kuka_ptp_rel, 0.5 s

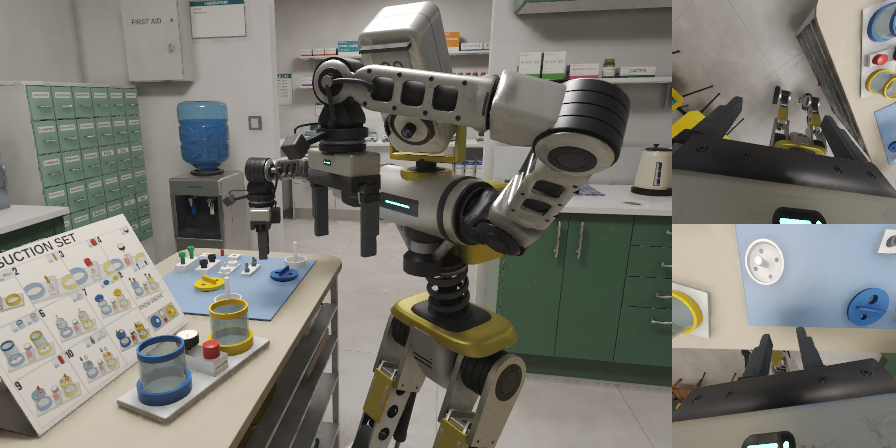R joints 86 101 -76 139 -82 95 68, 252 -354 147, 0 1 -100, -50 -87 -1, 34. L joints 140 44 -108 106 128 -98 59, 360 182 333, 0 0 -100, 0 -100 0, 110. Torso joints 423. Base. Camera 715 728 520, -51 -82 -25, -85 53 -1

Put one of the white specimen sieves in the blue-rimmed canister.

R: PTP_REL {A1 4.12, A2 26.82, A3 -4.98, A4 -3.15, A5 -1.45, A6 0.43, A7 -30.12}
L: PTP_REL {A1 -0.10, A2 0.06, A3 -0.07, A4 0.22, A5 -0.11, A6 0.19, A7 0.08}
SET_torso({t1 1.5})
